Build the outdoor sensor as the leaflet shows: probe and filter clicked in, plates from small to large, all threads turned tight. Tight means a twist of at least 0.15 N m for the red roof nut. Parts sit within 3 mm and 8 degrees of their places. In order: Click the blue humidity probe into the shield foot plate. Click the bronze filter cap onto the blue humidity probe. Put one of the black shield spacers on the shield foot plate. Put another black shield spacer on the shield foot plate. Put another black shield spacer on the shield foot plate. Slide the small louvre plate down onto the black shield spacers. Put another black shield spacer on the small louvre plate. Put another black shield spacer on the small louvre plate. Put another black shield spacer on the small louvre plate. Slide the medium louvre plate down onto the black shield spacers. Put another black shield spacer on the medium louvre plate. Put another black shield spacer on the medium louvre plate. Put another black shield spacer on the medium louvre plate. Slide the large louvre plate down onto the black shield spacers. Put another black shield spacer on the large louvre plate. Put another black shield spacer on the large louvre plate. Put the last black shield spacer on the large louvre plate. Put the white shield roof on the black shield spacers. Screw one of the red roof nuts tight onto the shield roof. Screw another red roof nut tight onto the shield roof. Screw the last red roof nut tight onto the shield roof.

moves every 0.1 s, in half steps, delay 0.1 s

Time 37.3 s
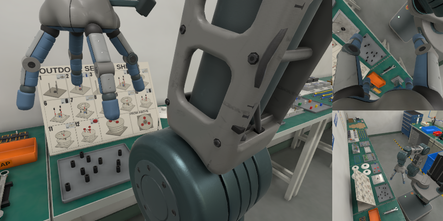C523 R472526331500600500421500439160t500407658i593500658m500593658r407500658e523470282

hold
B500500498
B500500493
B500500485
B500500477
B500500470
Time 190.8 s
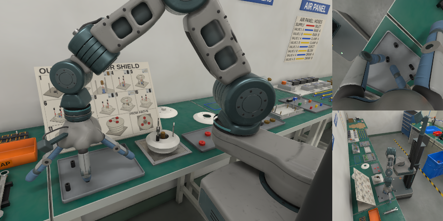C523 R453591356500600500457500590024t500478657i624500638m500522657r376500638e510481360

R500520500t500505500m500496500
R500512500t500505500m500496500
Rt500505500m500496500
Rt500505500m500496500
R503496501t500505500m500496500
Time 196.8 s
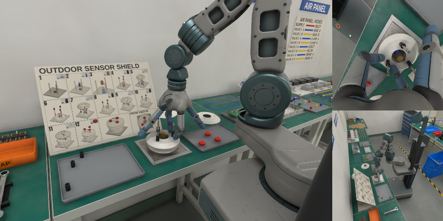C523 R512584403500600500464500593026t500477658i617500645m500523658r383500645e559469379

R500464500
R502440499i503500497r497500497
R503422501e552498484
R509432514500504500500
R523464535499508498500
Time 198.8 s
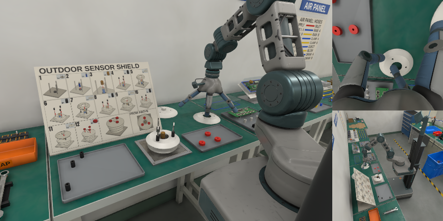C523 R553587461500600499517501599026t500477658i624500638m500522658r376500638e572478407

R501514502
hold
hold
hold
hold
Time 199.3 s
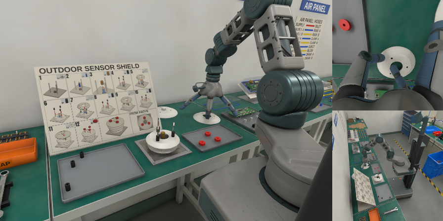C523 R554591462500600500518500598026t500477658i624500638m500522658r376500638e571480410

R500508500t500495500m500506500
R500516500t500487500m500513500
R500524500
R500526500
R500526500
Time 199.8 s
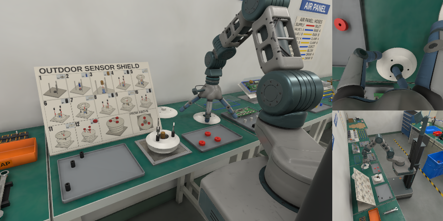C523 R553595462500600500518500598048t500466658i624500638m500533658r376500638e571481411

R500520500
R500510500
hold
hold
Rt500505500m500495500
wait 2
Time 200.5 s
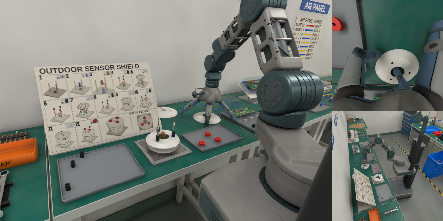C523 R553597462500600500518500598051t500464658i624500638m500535657r376500638e570482413

Rt500505500m500495500
Rt500505500m500495500
Rt500505500m500495500
Rt500506500m500495500
Rt500506500m500495500
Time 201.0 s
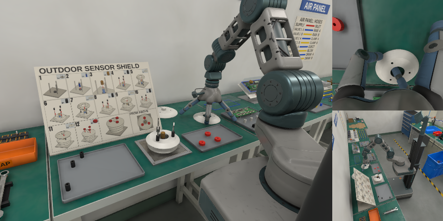C523 R553597462500600500518500598039t500471658i624500638m500529658r376500638e570482413

Rt500506500m500494500
Rt500503499m500495498
Rt500505497i497500503m500491496r503500503
Rt500507497i496500503m500489496r504500503
Ri495500504r505500504
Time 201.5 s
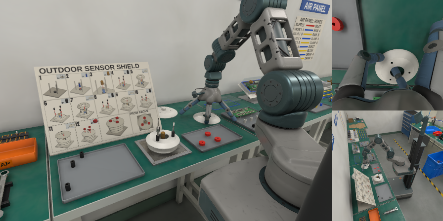C523 R553598462500600500518500598032t500476657i623500639m500527657r377500639e570482413

Ri495500504r505500504
hold
Rt500507498m500488496
Rt500508497i497500503m500487495r503500503
Ri496500503m500486495r504500503
Rt500509497i495500504m500484494r505500504
Rt500510496m500483493
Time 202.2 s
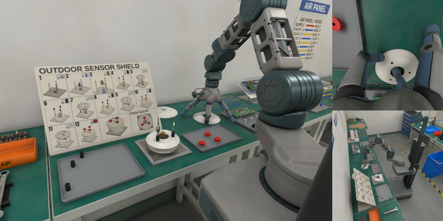C523 R553597462500600500518500598031t500476657i616500645m500526658r384500645e570482413

Rt500511495i496500503m500482492r504500503
hold
Rt500512494i497500502m500480491r503500502
Rt500509496
Rt500508497i498500501r502500501
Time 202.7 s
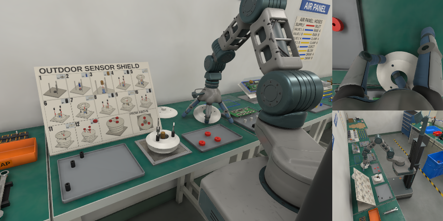C523 R553598462500600500518500598017t500482655i610500649m500518655r390500649e570482413

Ri497500502m500487494r503500502
Rt500509496i497500502m500486493r503500502
Rt500510495i496500502m500484492r504500502
hold
Rt500512494i497500502m500482490r503500502
Ri495500503m500481490r505500503
R501490502t500511495i495500503m500483491r505500503
R501468502i497500501m500484492r503500501
R496440495t500508496m500484491
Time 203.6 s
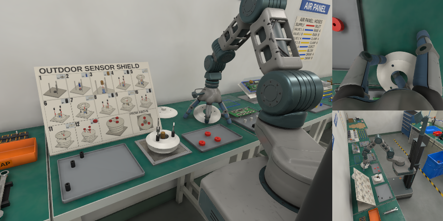C523 R553597462500600500518500598015t500483654i602500654m500517655r398500654e570482413

R491414486498498501500t500507497i499500500m500484491r501500500
R480412469496494499500i497500501r503500501
R465428448491492499500
R451450429489488497500t500506497m500485491e495482458
R443470419487486498500
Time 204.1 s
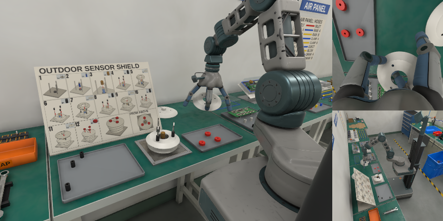C523 R549578456500600497515503599014t500484654i598500655m500518655r402500655e572475401

R444482415485488498500
R440486414485488498500
R440488414485486498500
R442488413485486500500
R442486415485486500500
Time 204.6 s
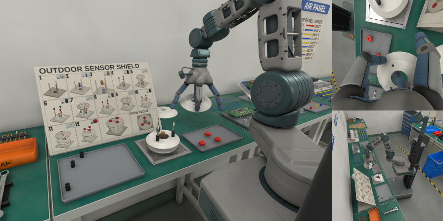C523 R534572433503599485503514599014t500484654i598500655m500518655r402500655e568472392

R442486415485486500500
R442488413484488501500
R442488413484488501500
R442486413484486501500
R442486415484486503500
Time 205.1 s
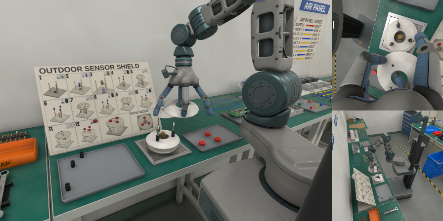C523 R518569410506596473491527596014t500484654i597500656m500518655r402500655e561470386

R447496424486490502500
R457512436488492502500
R470530457492494500500
R486542481
R496536495
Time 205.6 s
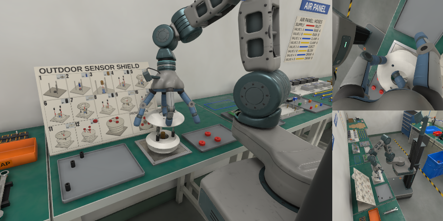C523 R506570392508593464482537591014t500484654i597500656m500518655r403500655e551471385

R500518500499500503500t500505498m500484491
hold
hold
Rt500504498m500488493
Rt500501499m500496498
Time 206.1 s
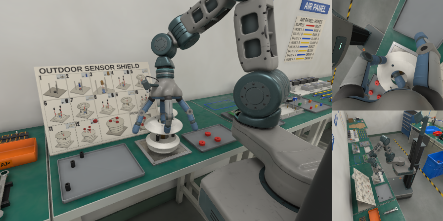C523 R505575391507593463481538591015t500484654i597500656m500518655r403500655e549472387

Rt500499500m500501500
Rt500497500m500503500
Rt500495500m500504499
Rt500489502i512500493m500509500r488500493
Rt500489503i515500492m500510501r482500490
Ri519500488
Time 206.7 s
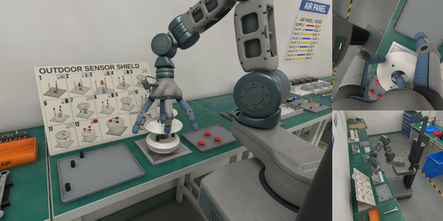C523 R505575391507593463481538591027t500478655i599500655m500524656r401500655e549472387

R501498502i515500490m500505501r487500491
R497488511i511500491m500504501r489500491
R494474523i508500494m500501501
R494462529i505500496m500499500
R494458529502500499500m500498500
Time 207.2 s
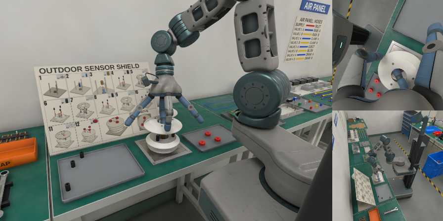C523 R505573393507593463481537591043t500470657i620500641m500532657r380500642e550472387

R496470520509500501500i501500499
R498490513516500503500r499500499
R499504509525500505500
R497508511531500505500
R497508511533500506500
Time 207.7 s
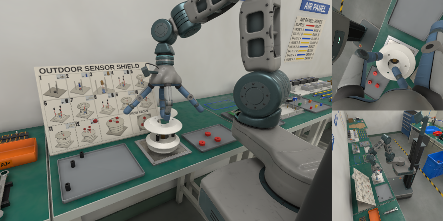C523 R504567399505596474481527594041t500470657i624500638m500531657r376500638e554470383

R497510511531500507500
R499508509527500506500
R498504507520500504500
R499502504
hold
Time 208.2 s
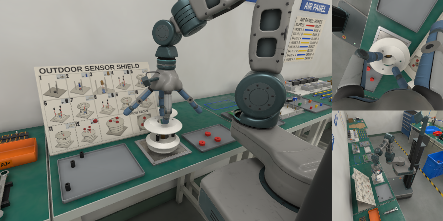C523 R503569402500600499480501598041t500470657i624500638m500531657r376500638e560469375

hold
hold
Rt500493500m500506500
Rt500481500m500518500
Rt500471500m500529500
R500502500t500465500m500536500
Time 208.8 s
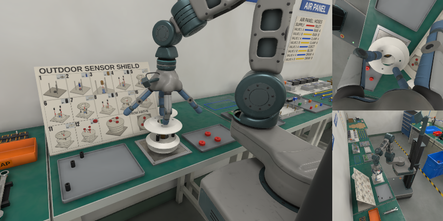C523 R503569403500600500480500598054t500463657i624500638m500536657r376500638e560469375

Rt500465500m500537500
hold
Rm500515499
hold
hold
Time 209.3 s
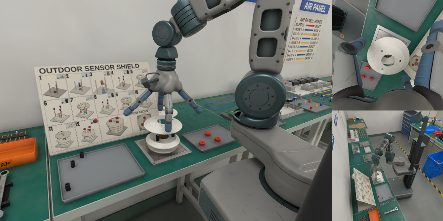C523 R503569402500600500480500598142t500419658i624500638m500580658r376500638e560469375

hold
hold
R500502500
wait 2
R500502500
hold
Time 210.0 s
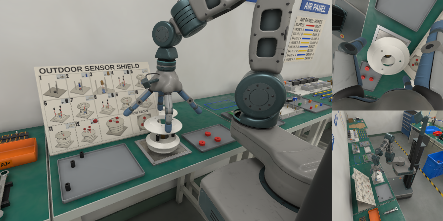C523 R503570403500600500480500598145t500418658i624500638m500582657r376500638e559469375

hold
hold
R501516502t500504500m500495500
R499532503
R499532503t500504500m500495500
R498520501t500504500m500495500
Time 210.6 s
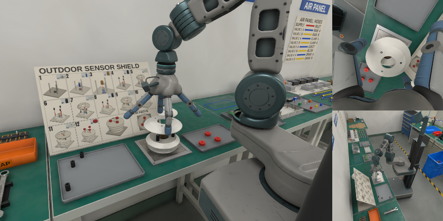C523 R503573403500600500480500598138t500421658i624500638m500579657r376500638e557469376

R500510500t500504500m500495500
Rt500504500m500495500
Rt500504500m500495500
Rt500504500m500494500
Rt500501500m500496501
Rt500506500i498500502m500488501r503500503
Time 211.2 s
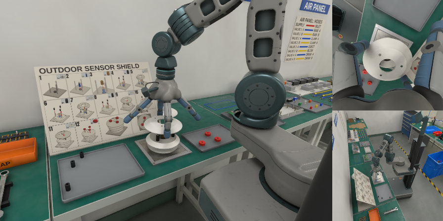C523 R503576403500600500480500598126t500427658i624500638m500572657r376500638e556469377

R500498500500502500500t500512501i494500505m500481501r507500506
R500494500500508500500t500514501i493500506m500478500
R500494500500516500500t500515501i493500506m500477500r507500505
R501498497500524500500i493500505r507500505
R501500497500528500500i493500505r507500505
R502500499500530500500i493500505r507500505
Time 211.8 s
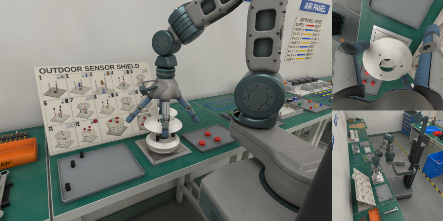C523 R503575403500600500491500600124t500428658i616500645m500571658r385500645e556469377

R500498500500530500500i493500505r507500505e505500503
R500498500500528500500i493500505r507500504
R502500499500522500500r507500504
R502500499500516500500i498500501r507500504
R500500500i502500499r507500504
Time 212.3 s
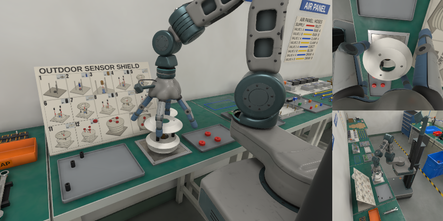C523 R503575403500600500517500599124t500428658i606500652m500571658r395500652e556469377

hold
R500500500500500500500i500500499
Ri501500499
hold
Ri496500502r501500500
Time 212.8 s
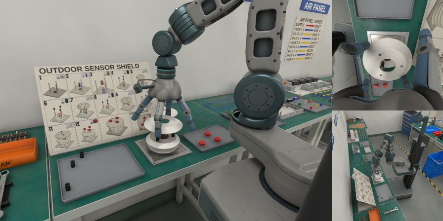C523 R503576403500600500520500598124t500428658i606500652m500571658r402500656e556469376

R500502500500502500500
R500504500
R500506500i495500502
R501508502
R501508502i495500502
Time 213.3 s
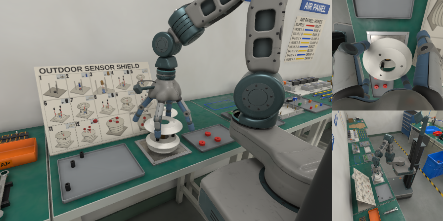C523 R503577403500600500521500598124t500428658i601500654m500571658r403500656e556469377

hold
hold
hold
R500520500
R500538500
R500538500
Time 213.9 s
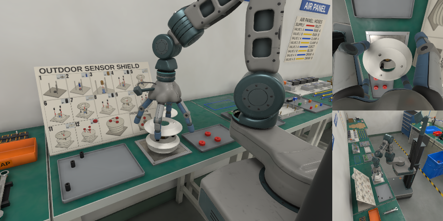C523 R503579403500600500521500598124t500428658i598500655m500571658r403500656e554469378

R502526499
R502514499
hold
hold
hold
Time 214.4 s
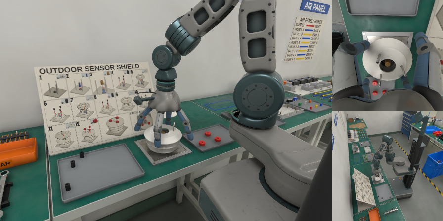C523 R503585403500600500521500598124t500428658i598500655m500571658r403500656e550470380

Rt500507500m500489500
Rt500501500m500501500
Rt500498500m500502500
Rt500496500m500504500
Rt500492500i508500496m500507500r492500496
Rt500492500i514500492m500507500r485500492
Rt500496500i515500491r485500491
Ri517500489m500502500r486500490
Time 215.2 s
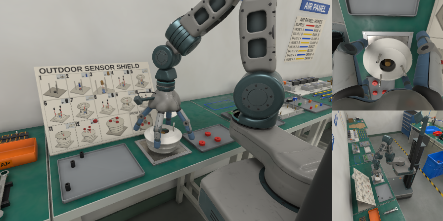C523 R503585403500600500521500598139t500420658i604500653m500578658r396500653e550470379

Ri514500490r487500490
R500498500i510500492r490500492
R500488500i505500495
R500472500r496500497
R500452500r497500498
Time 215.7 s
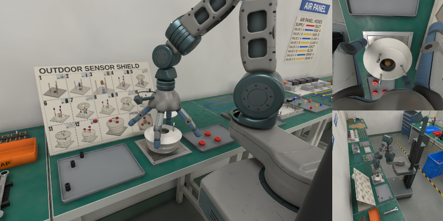C523 R503584403500600500521500598141t500420658i622500640m500580658r379500640e551470379

R500436500i501500499
R500434500
R500448500
R500468500
hold
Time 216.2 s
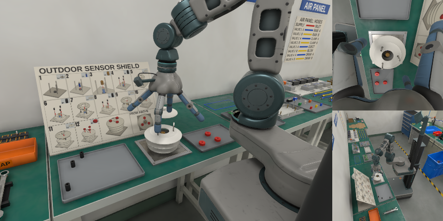C523 R503570403500600500521500598141t500420658i624500638m500580658r376500638e560469375

hold
hold
hold
R492492496500498500500t500506500m500494500
R485488492t500512500m500488500
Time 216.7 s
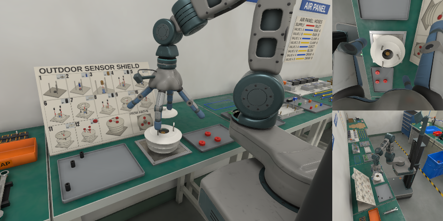C523 R503568403500600500521500598141t500420658i624500638m500580658r376500638e560469374

R472496486500494500500t500512500m500488500
R458508480500492500500t500512500m500488500
R446516473500490500500t500512500m500488500
R438518469500490500500t500512500m500488500
R436518468500490500500t500512500m500488500
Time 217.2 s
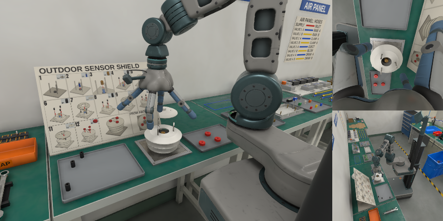C523 R494568398500600500515500599109t500437658i624500638m500565658r376500638e553469374

R435520466501488502500t500512500m500488500
R435520466501488502500t500512500m500488500
R436518468501488502500t500512500m500488500
R436518468500488500500t500512500m500488500
R436520468500490500500t500512500m500487500
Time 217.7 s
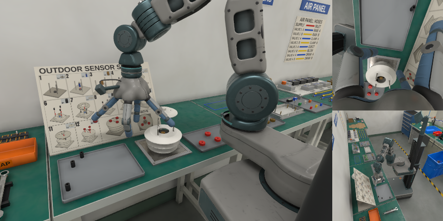C523 R478573390500600500506500600077t500453658i624500638m500549658r376500638e537471373

R435520466501490502500t500513500m500487500
R436520468501488502500t500513500m500487500
R437518467500488500500t500511500m500487500
R436518468500488500500t500506500m500494500
R436520468501488502500t500503500m500494500
